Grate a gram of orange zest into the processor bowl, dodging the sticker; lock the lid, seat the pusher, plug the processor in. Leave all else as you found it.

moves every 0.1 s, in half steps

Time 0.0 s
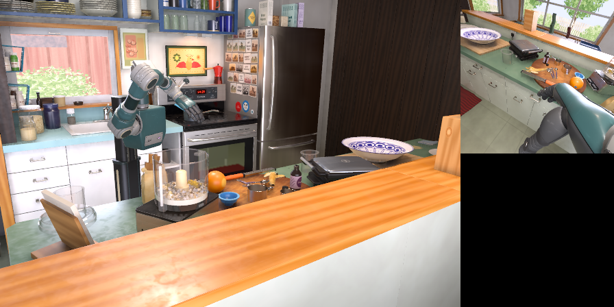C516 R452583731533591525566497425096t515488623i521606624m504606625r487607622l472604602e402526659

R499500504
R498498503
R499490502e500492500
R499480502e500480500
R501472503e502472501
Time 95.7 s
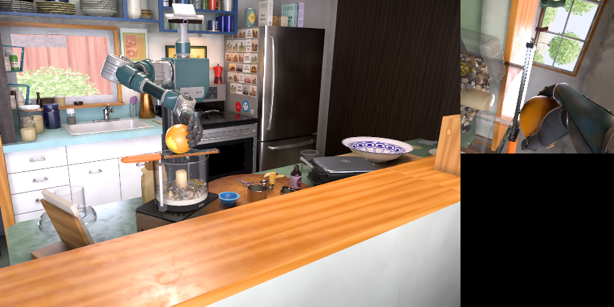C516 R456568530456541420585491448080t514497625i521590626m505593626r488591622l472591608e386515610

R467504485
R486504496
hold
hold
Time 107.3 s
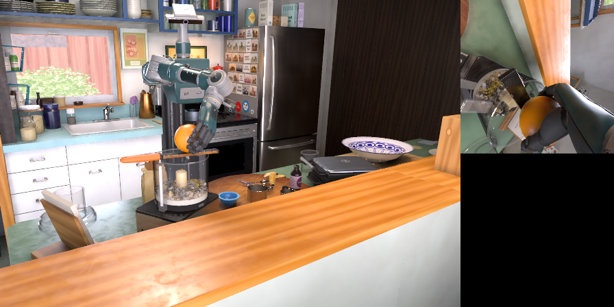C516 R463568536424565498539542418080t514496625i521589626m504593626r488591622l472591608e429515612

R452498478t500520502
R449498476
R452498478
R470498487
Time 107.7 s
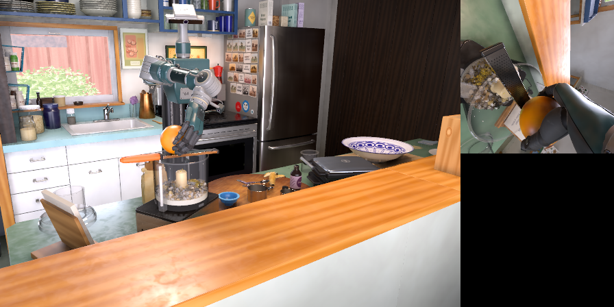C516 R454568531424565498539542418079t514497625i521589626m504593626r488591622l472591608e423515610

hold
hold
hold
hold
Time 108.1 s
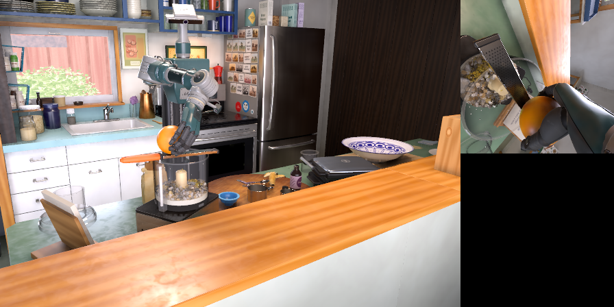C516 R452568529424565498539542418079t514497625i521589626m504593626r488591622l472591608e422516610

hold
hold
hold
hold
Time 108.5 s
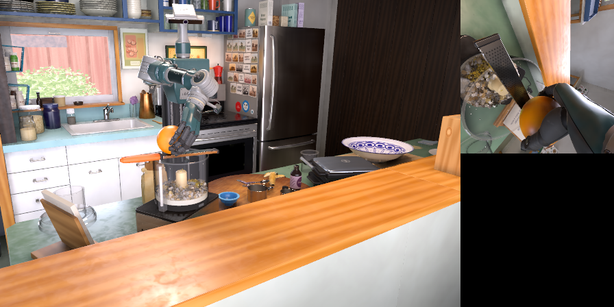C516 R452568529424565498539542418079t514497625i521589626m504593626r488591622l472591608e422516610

hold
hold
hold
R506490509507498486500
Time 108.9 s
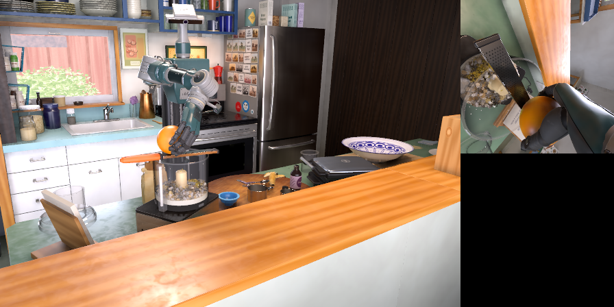C516 R452568529424565498539542418079t514497625i521589626m504593626r488591622l472591608e422516610

R514480514514496471500
R524480521517496468500
R534484528517496468500
R542488530517496468500
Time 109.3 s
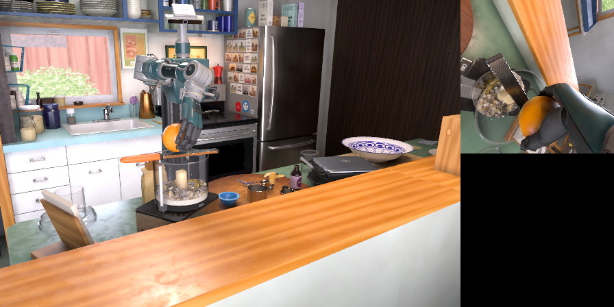C516 R456566532438579504549542424079t515497625i521589626m504593626r488591622l472591608e417514609

R543490529517496468500
R540494527518496466500e494506501
R537496527518496466500e493508500
R537496527517496468500e498510499
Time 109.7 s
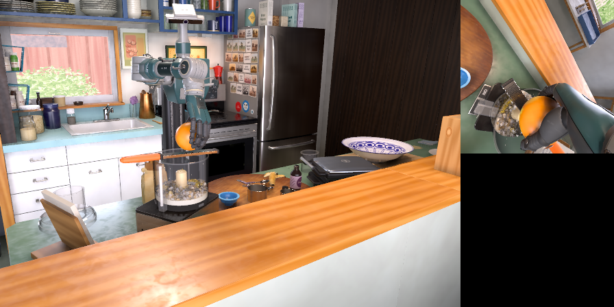C516 R467566538462591514563537432079t515497625i521589626m504593626r488591622l472591608e414515609

R537498527515496469500
R527504520509498482500
R509508511
R487504498
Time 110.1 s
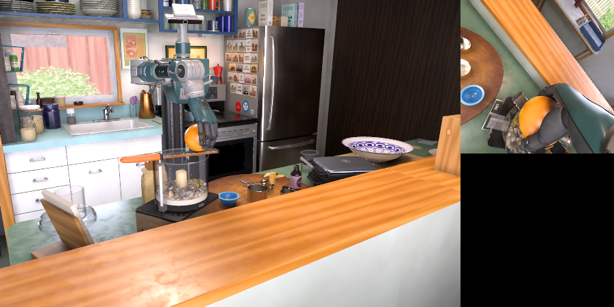C516 R473568542475594521569533436079t515497625i521589626m504593626r488591622l472591608e413517608

R464500486498500499500
R451498477
R449498476
R452500475
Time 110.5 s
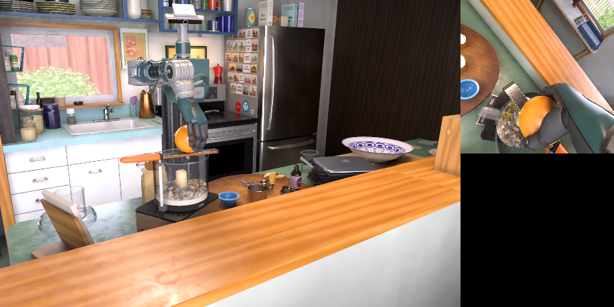C516 R466567537475595520570532436079t515497625i521589626m504593626r488591622l472591608e410518608

R453498476
R452498478
R454498479
R477492492
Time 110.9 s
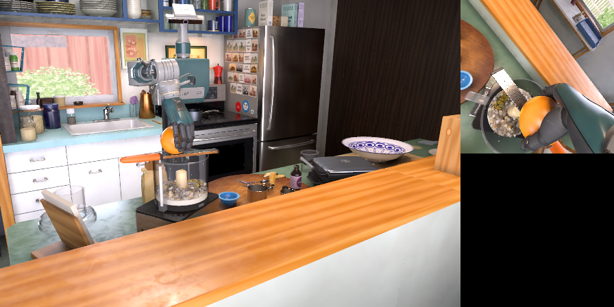C516 R454567530476595521570532436079t515497625i521589626m504593626r488591622l472591608e411518608

R508486510
R546486533
R574490552e503492502
R584496558
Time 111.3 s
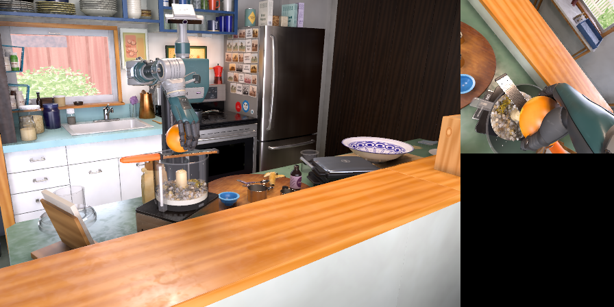C516 R462566535475595521569532436079t515497625i521589626m504593626r488591622l472591608e410517608

R579500555
R551508536
R519510515
R484506494
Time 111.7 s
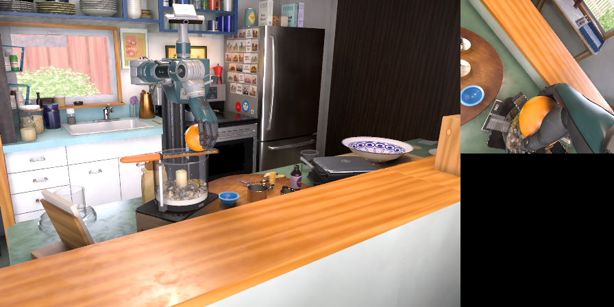C516 R474568542475595520569532436079t515497625i521589626m504593626r488591622l472591608e412518608

R462500485
R449498478
R451498477
R452498475
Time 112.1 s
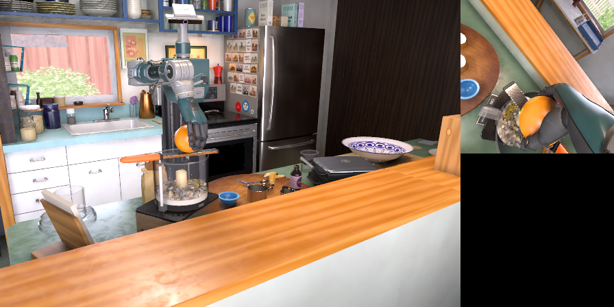C516 R464567537475595520569532436079t515497625i521589626m504593626r488591622l472591608e410518608

R453498476
R452498475
R454498479
R471500490
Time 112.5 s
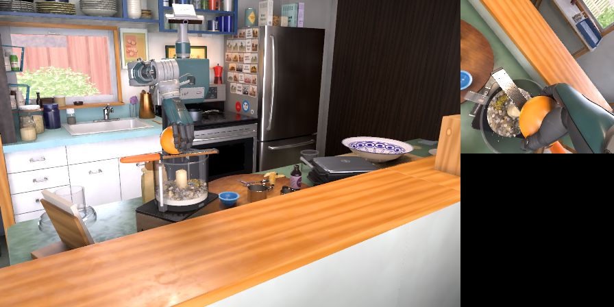C516 R454567530476595521570532436079t515497625i521589626m504593626r488591622l472591608e411519608

hold
hold
hold
hold
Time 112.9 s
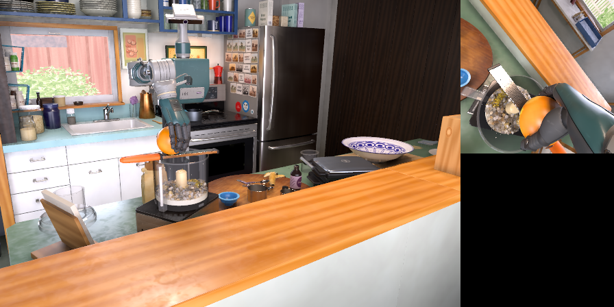C516 R453567530475595521569532436079t515497625i521589626m504593626r488591622l472591608e411519608

hold
hold
hold
hold
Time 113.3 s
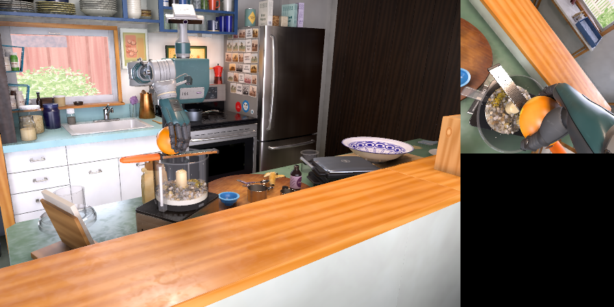C516 R453567530475595521569532436079t515497625i521589626m504593626r488591622l472591608e411519608

hold
hold
hold
hold
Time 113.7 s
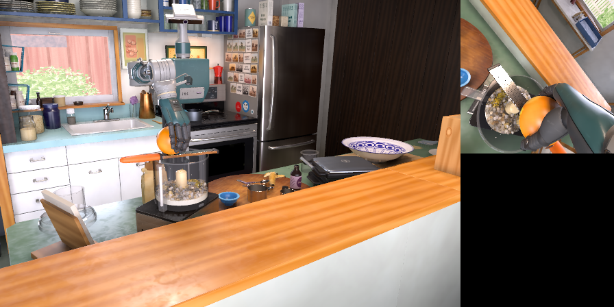C516 R453567530475595521569532436079t515497625i521589626m504593626r488591622l472591608e411519608

hold
hold
hold
hold
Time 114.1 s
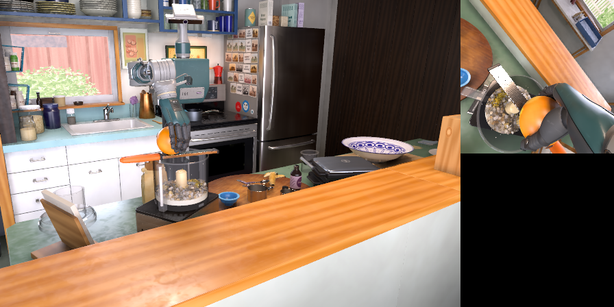C516 R453567530475595521569532436079t515497625i521589626m504593626r488591622l472591608e411519608

hold
hold
hold
hold
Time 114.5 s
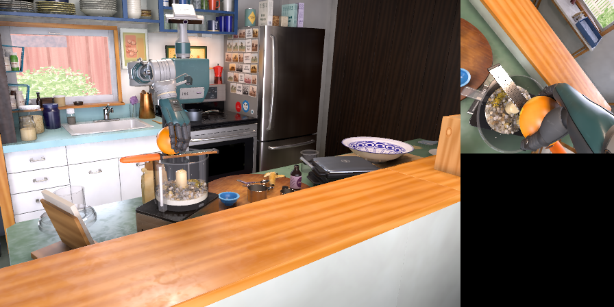C516 R453567530475595521569532436079t515497625i521589626m504593626r488591622l472591608e411519608

hold
hold
hold
hold
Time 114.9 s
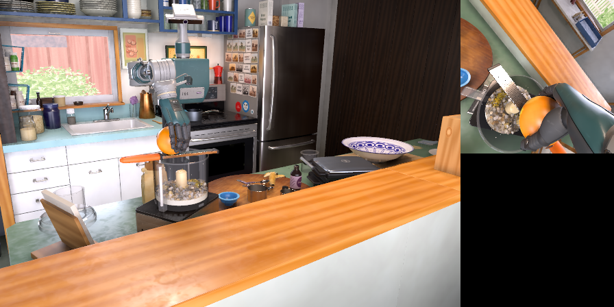C516 R453567530475595521569532436079t515497625i521589626m504593626r488591622l472591608e411519608

hold
hold
hold
hold
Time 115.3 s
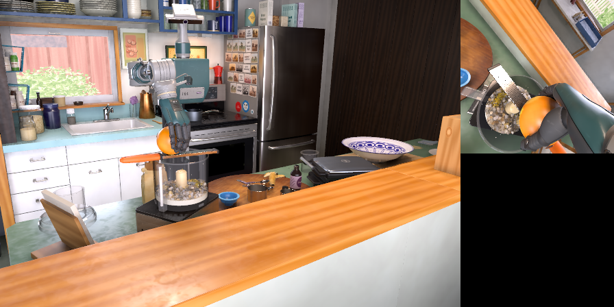C516 R453567530475595521569532436079t515497625i521589626m504593626r488591622l472591608e411519608

hold
R506492509502510489500
R513484513506520477500
R518484517504522472500e455502499
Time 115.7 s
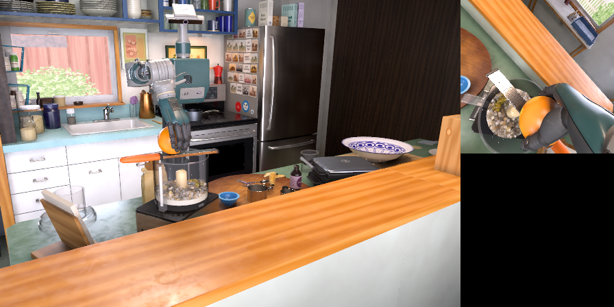C516 R454566530484596524567528431079t515497625i521589626m504593626r488591622l472591608e407519608

R521486519504522472500e460504499
R523488520504522472500e460510502
R524492521504522472500
R523496520505522474500
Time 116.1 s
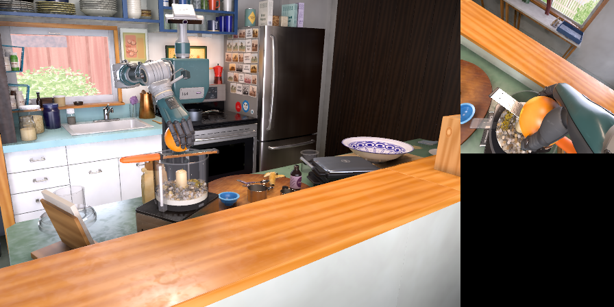C516 R460565533509596528559517421079t515497625i521589626m504593626r488591622l472591608e396521608

R522496517505522474500
R522494517506522473500
R519494518506522473500
R519496518506522473500
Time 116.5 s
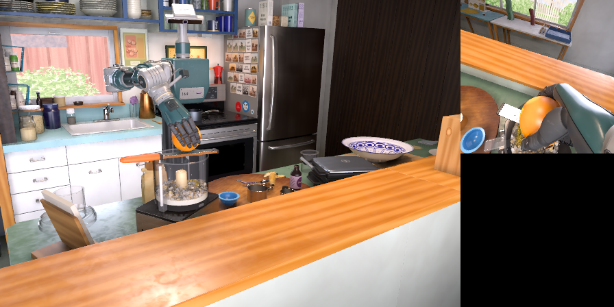C516 R466565536532590528548510413079t515497625i521589626m504593626r488591622l472591608e387525609

R519496518503522473500
R521496519503524473500
R521496519506524473500
R519498518506522473500
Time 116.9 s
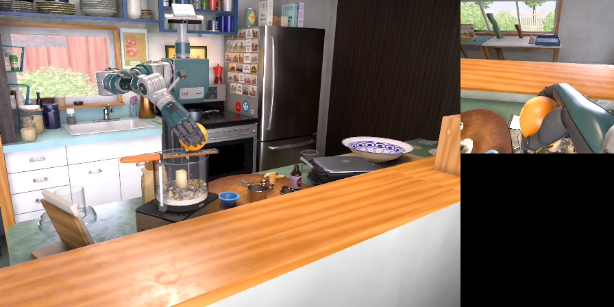C516 R471564539555580524533505406079t514497625i521589626m504593626r488591622l472591608e379528612

R519502518504520476500
R516506516503512485500
R506508509
R486506496e500502500
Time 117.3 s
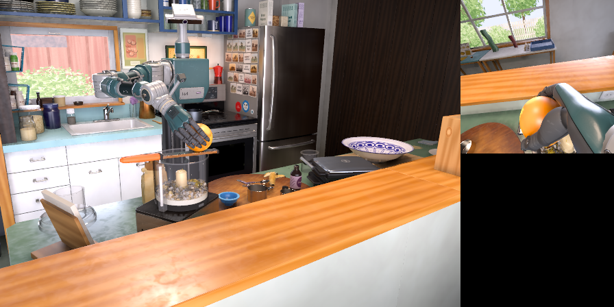C516 R474565540566573519525503403079t514497625i521589626m504593626r488591622l472591608e376530613

R465504484e493500503
R452504475
R448502473
R448502473
